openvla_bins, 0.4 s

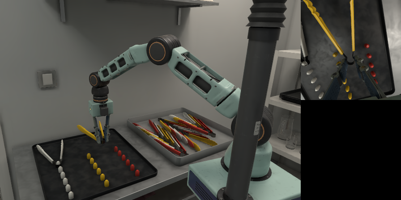R -223 176 1090, -2 95 31, 86 -14 49, 24. Base. Camera 614, 3 -95 -31

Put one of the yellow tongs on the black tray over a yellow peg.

86 145 119 128 130 129 0 128 128 128
